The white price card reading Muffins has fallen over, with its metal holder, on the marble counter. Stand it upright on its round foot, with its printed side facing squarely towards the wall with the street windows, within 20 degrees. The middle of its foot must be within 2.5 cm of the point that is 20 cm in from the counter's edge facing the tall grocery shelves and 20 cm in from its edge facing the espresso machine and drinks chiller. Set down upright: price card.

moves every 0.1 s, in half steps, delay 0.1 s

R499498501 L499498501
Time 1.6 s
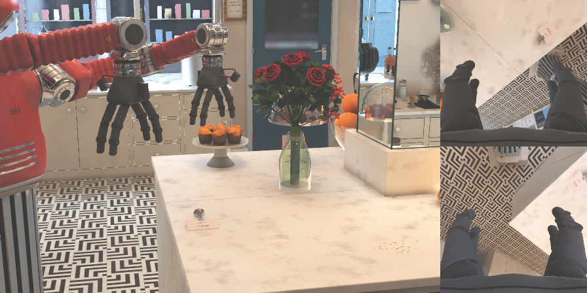C513 R450574585500600500557500582126t518426647i518574647m482574647r482426647e380527543 L494581698500600500443500418126t518574647i518426647m482426647r482574647e440544755

L497506492501502501500t500496500i500504500m500504500r500496500
L493520478503506503500t500493500i500507500m500507500r500492500
L489538458506514503500t500490500i500510500m500510500r500490500e519488479
L487554443509518505500t500489500i500511500m500511500r500490500e529494470
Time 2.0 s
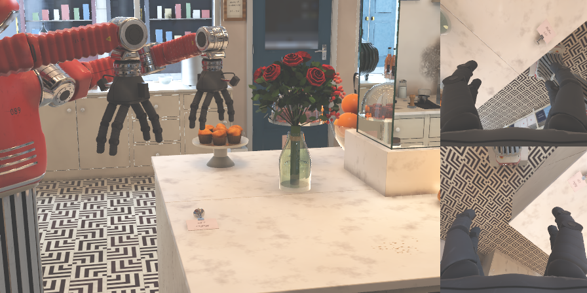C513 R450574585500600500557500582126t518426647i518574647m482574647r482426647e381527543 L493584695499600502440501420121t518569647i518431647m482431647r482568647e441543754

L486564434510522507500t500491500i500510500m500510500r500495500
L485570430512526508500t500494500i500504500m500504500r500496500
L483570429512526508500t500499500r500499500e545486441
L483568432512528508500t500497501i500515501m500515501r500484501e546492434
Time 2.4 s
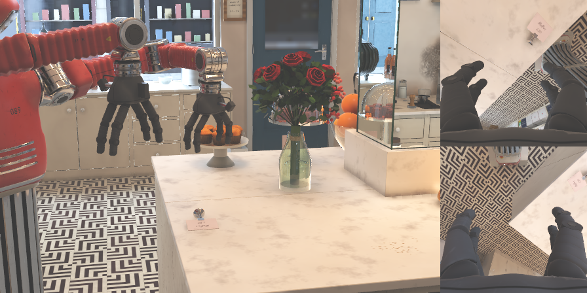C513 R450574585500600500557500582126t518426647i518574647m482574647r482426647e381527543 L490598681495599511427504431101t518558647i518441647m482441647r482561647e449540746

L485570436513530509500t500504500i500501500m500501500r500499500
L485572436515532510500t500500499i500500499m500500499r500499499
L485572436516536512500t500500499i500494499m500494499r500505499
L485574439518542513500
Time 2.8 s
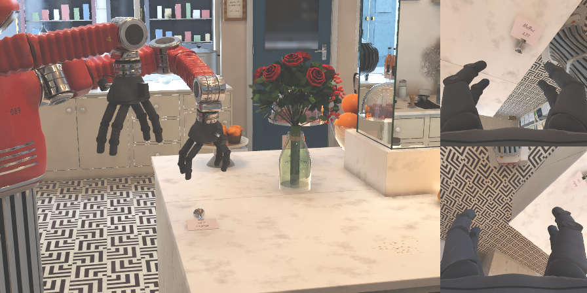C513 R450574585500600500557500582126t518426647i518574647m482574647r482426647e381527543 L487614667491597524414504450099t518559647i518444647m482444647r482556647e459538729

L487566451518542513500
L492554466518538510500
L493538481512528508500
L495524490507516504500
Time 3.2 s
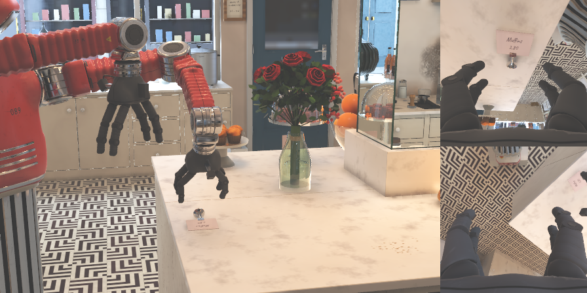C513 R450574585500600500557500582126t518426647i518574647m482574647r482426647e381527543 L485628658492591540403501477099t518558646i518443647m482443647r482557647e466541708

L497514497501508501500
L500508500500504500500
L499502501
hold
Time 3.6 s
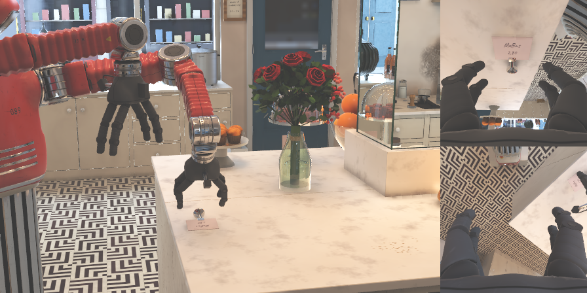C513 R450574585500600500557500582126t518426647i518574647m482574647r482426647e381527543 L485631657493591542401500483099t518558646i518443647m482443647r482557647e467543704

hold
hold
hold
hold
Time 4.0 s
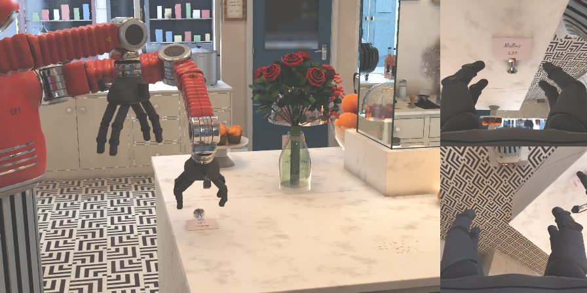C513 R450574585500600500557500582126t518426647i518574647m482574647r482426647e381527543 L485631657493591542401500483099t518558646i518443647m482443647r482557647e467543704

L497494500
hold
hold
hold
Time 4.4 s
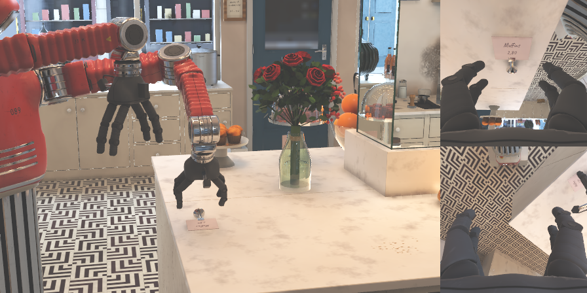C513 R450574585500600500557500582126t518426647i518574647m482574647r482426647e381527543 L485631657493591542401500483099t518558646i518443647m482443647r482557647e467543704

L498508514
L497520524
L498538536e499538531
L498550538e499544534
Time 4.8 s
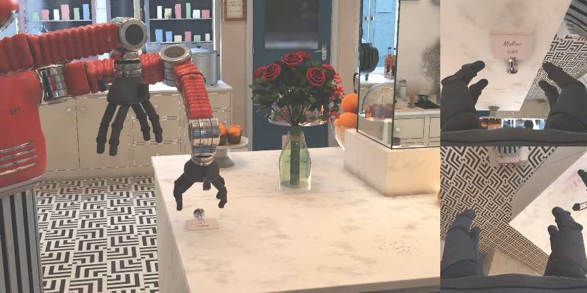C513 R450574585500600500557500582126t518426647i518574647m482574647r482426647e381527543 L485634660493591542401500483099t518558646i518443647m482443647r482557647e467544706

L497546530e497530521
L498534517
L499520507
R497496500 L499516504
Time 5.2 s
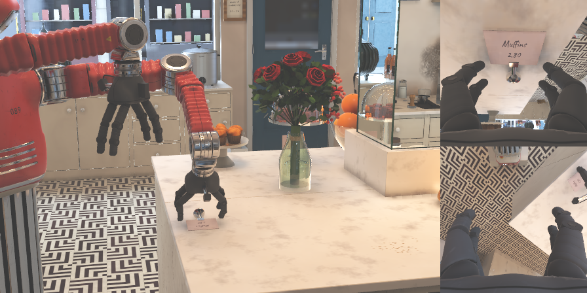C513 R450574585500600500557500582126t518426647i518574647m482574647r482426647e381527543 L485643665493591542401500483099t518558646i518443647m482443647r482557647e467551710

L497510503
L499504501
L499500501
L499500501
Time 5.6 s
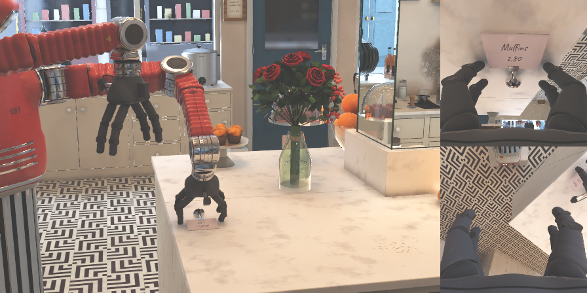C513 R450574585500600500557500582126t518426647i518574647m482574647r482426647e380527543 L485645666493591542401500483099t518558646i518443647m482443647r482557647e467552710

hold
hold
L501498501t500493500i500504500m500503500r500497500
L501496501t500492500i500505500m500505500r500495500
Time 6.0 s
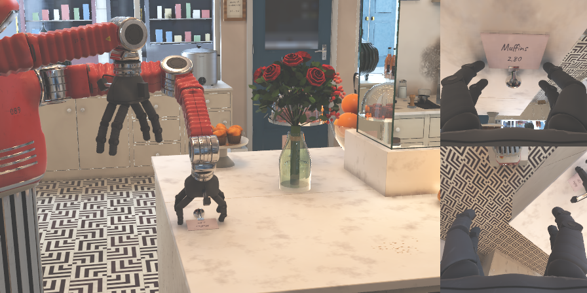C513 R450574585500600500557500582126t518426647i518574647m482574647r482426647e380527543 L485645666493591542401500483099t518558646i518443646m482443647r482557647e467552710

L501496501i500505500
Lt500498500i500506500m500505500r500495500
Li500506500m500505500r500495500
Li500506500m500505500r500495500
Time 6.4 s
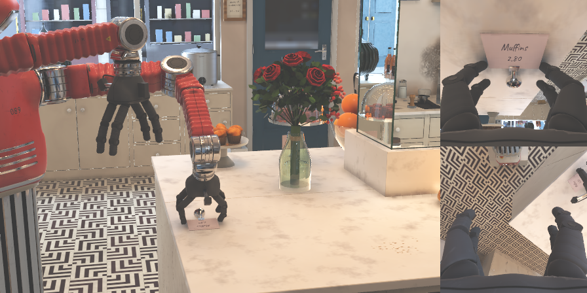C513 R450574585500600500557500582126t518426647i518574647m482574647r482426647e380527543 L485645666493591542401500483086t518550646i518449646m482448647r482552647e467552710

Lt500499500i500506500m500505500r500495500
Lt500497500i500506500m500505500r500495500
Lt500499500i500501500m500505500r500495500
Lt500501500m500505500r500495500
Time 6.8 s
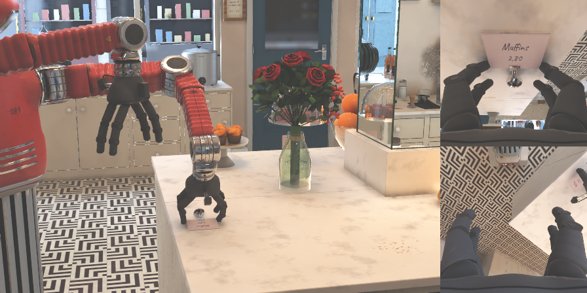C513 R450574585500600500557500582126t518426647i518574647m482574647r482426647e380527543 L485645666493591542401500483082t518550646i518452646m482454647r482546647e467552710

Lm500505500r500495500
Lm500505500r500495500
Lm500505500r500495500
Lm500505500r500495500
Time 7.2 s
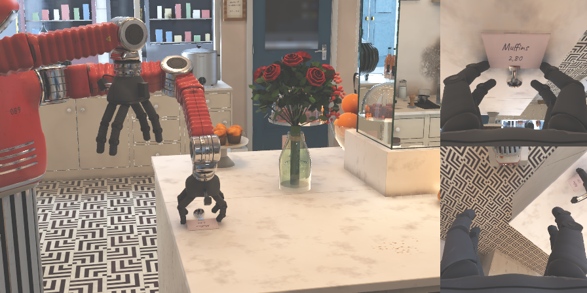C513 R450574585500600500557500582126t518426647i518574647m482574647r482426647e380527543 L485645666493591542401500483084t518552646i518452646m482460647r482541647e467552710

Lm500505500r500495500
Lm500505500r500495500
Lm500505500r500495500
Lm500505500r500495500
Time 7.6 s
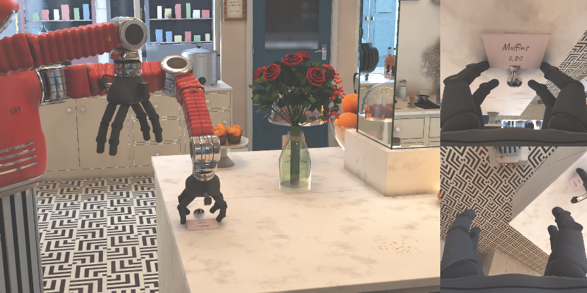C513 R450574585500600500557500582126t518426647i518574647m482574647r482426647e380527543 L485645666493591542401500483084t518552646i518452646m482465647r482535647e467552710

Lm500505500r500495500
Lm500505500r500495500
Lm500505500r500495500
Lm500505500r500495500
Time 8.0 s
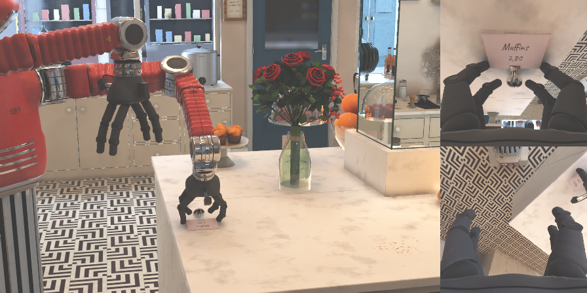C513 R450574585500600500557500582126t518426647i518574647m482574647r482426647e380527543 L485645666493591542401500483084t518552646i518452646m482471647r482530647e467552710

Lm500505500r500495500
Lm500505500r500495500
Lm500505500r500495500
Lm500505500r500495500
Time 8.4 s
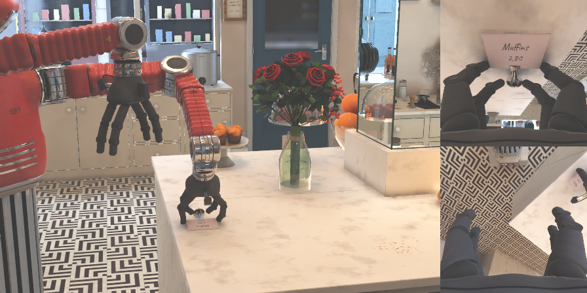C513 R450574585500600500557500582126t518426647i518574647m482574647r482426647e380527543 L485645666493591542401500483084t518552646i518452646m482476647r482524647e467552710

Lm500505500r500499500
Lm500505500
Lt500496500i500502500m500501499r500498499
Lt500492500i500508500m500506498r500492498
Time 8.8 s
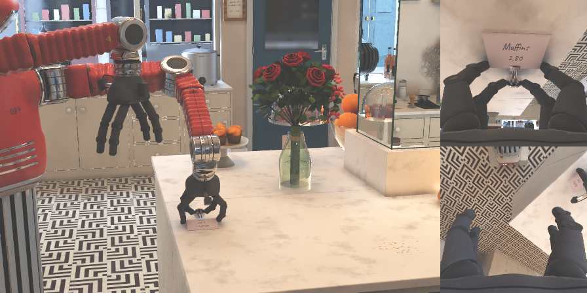C513 R450574585500600500557500582126t518426647i518574647m482574647r482426647e380527543 L485645666493591542401500483084t518552646i518452646m482480647r482523647e467552710

Lt500488500i500513500m500510496r500487496
Lt500488500i500517499m500514495r500485495
Lm500514495
L500496500m500514495r500487496
